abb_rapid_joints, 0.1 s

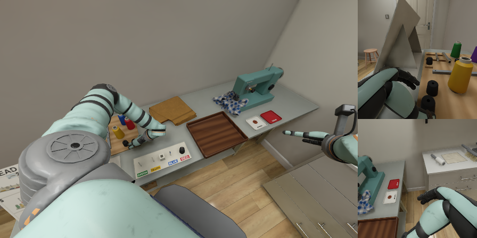R joints 74 71 -67 132 -158 94 -46, 470 -168 340, 45 59 -67, 49 -79 -36, 81, tips 13 -10 103, 18 89 104, 3 90 105. L joints 59 63 -111 97 -142 112 30, 248 479 61, 7 71 -71, 99 -10 0, 58, tips 13 -4 105, 18 -75 105, 4 -75 105. Torso joints 335. Base. Head 32 47. Camera 82 42 683, 55 36 -76, 53 -85 -2
T_ROB_R: MoveAbsJ [73.7,71.4,-66.8,132.2,-157.8,94.1,-45.8], vmax, fine, tool0;
T_ROB_R: g_MoveTo 80.6;
T_ROB_R: Set_thumb [12.6,-10.3,103.3];
T_ROB_R: Set_index [17.8,89.0,104.3];
T_ROB_R: Set_middle [3.4,89.6,105.3];
T_ROB_L: MoveAbsJ [59.3,63.4,-110.7,97.3,-141.7,111.9,30.0], vmax, fine, tool0;
T_ROB_L: g_MoveTo 58.4;
T_ROB_L: Set_thumb [13.1,-3.8,104.6];
T_ROB_L: Set_index [17.6,-74.8,105.3];
T_ROB_L: Set_middle [3.6,-74.9,105.1];
Set_torso [335.4];
Set_base [0.0,0.0,0.0];
Set_head [32.0,46.9];

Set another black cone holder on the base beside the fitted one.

T_ROB_L: MoveAbsJ [56.8,61.7,-110.3,92.2,-141.5,109.0,28.9], vmax, fine, tool0;
T_ROB_L: g_MoveTo 49.0;
T_ROB_L: Set_thumb [12.2,-8.7,104.6];
T_ROB_L: Set_index [17.6,-70.2,105.3];
T_ROB_L: Set_middle [3.6,-70.2,105.1];
Set_base [0.1,-0.1,0.0];
